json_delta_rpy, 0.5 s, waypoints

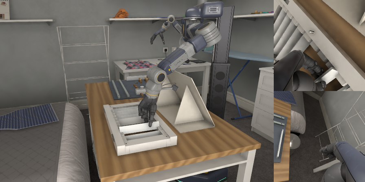R 399 -380 328, 0 0 -100, 100 0 0, 96, tips 15 -12 123, 21 106 124, 4 106 125, -13 107 122, -28 104 102. L 227 673 46, -8 55 -83, -49 71 51, 2, tips 14 -37 124, 23 -53 125, 6 -54 125, -10 -43 56, -22 -42 51. Base. Camera 32 1495 490, 28 -91 -31, -96 -29 -2

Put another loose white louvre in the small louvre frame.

{"right": {"position": {"x": 0.1, "y": 0.0, "z": -0.1}}, "left": {"position": {"x": -7.3, "y": 11.4, "z": -18.3}, "rotation": {"roll": -1.2, "pitch": -0.6, "yaw": 0.0}, "grip": 0.00, "thumb": {"thumb_x": 2.2, "thumb_y": -11.5, "thumb_z": -3.9}, "index": {"index_x": -1.1, "index_y": 4.9, "index_z": -1.8}, "middle": {"middle_x": -0.5, "middle_y": 5.3, "middle_z": -2.4}, "ring": {"ring_x": -0.1, "ring_y": -0.3, "ring_z": -0.3}, "little": {"little_x": 0.4, "little_y": 0.0, "little_z": 0.0}}}
